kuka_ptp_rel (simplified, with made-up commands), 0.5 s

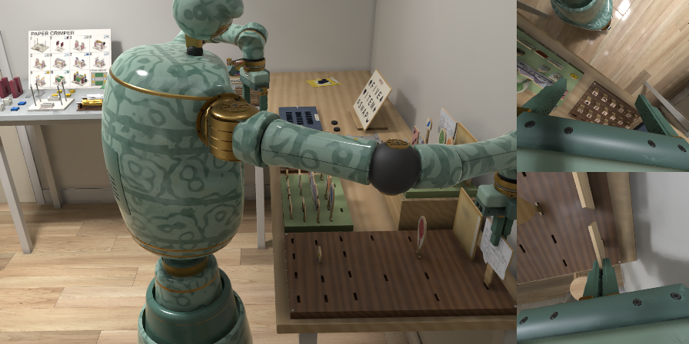R joints 95 58 -91 60 -122 104 -96, 550 -511 127, -1 0 -100, 91 -42 -1, 3. L joints 113 61 -90 141 -113 113 -137, 320 221 220, 0 0 -100, 0 100 0, 110. Torso joints 308. Base. Camera -249 -1078 748, 36 81 -47, 91 -42 -2

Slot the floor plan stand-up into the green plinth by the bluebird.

R: PTP_REL {A1 12.08, A2 5.01, A3 -1.65, A4 18.07, A5 -4.75, A6 14.02, A7 5.85}
R: GRIP(0.4)
L: PTP_REL {A1 -0.01, A2 -0.06, A3 -0.02, A4 -0.08, A5 -0.01, A6 0.00, A7 -0.02}
